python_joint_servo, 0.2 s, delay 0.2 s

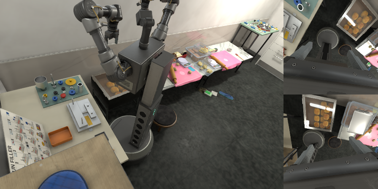R joints -2 138 2 105 -74 46 114, 364 -536 417, 0 0 -100, 0 -100 0, 110. L joints 142 4 -92 117 -62 46 -146, 316 -1 404, 0 0 -100, 0 -100 0, 110. Torso joints 735. Base. Camera -397 958 1118, 26 -66 -71, -84 -51 17
right.servo_j([-0.035, 2.412, 0.043, 1.828, -1.286, 0.803, 1.985])
right.gripper.move(0.110)
left.servo_j([2.483, 0.071, -1.603, 2.045, -1.081, 0.802, -2.543])
left.gripper.move(0.110)
torso.move(0.735)
base.move(0.000, 0.000, 0.000)

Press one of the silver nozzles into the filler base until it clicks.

right.servo_j([-0.037, 2.414, 0.046, 1.827, -1.286, 0.804, 1.987])
left.servo_j([2.482, 0.074, -1.603, 2.047, -1.081, 0.801, -2.543])
base.move(0.000, 0.000, 0.220)
